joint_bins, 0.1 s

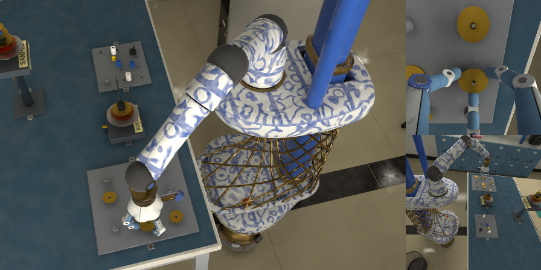R joints -51 58 -18 71 19 54 -32, 500 381 829, 0 0 -100, 48 88 1, 45, tips 0 -30 146, 26 15 146, -27 15 146. Torso joints 532. Base. Camera 525 939 2028, -17 -55 -82, -97 25 3

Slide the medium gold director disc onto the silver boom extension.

128 126 128 128 127 130 128 53 128 128 128 128 128 128 128 128 128 128 128 128 128
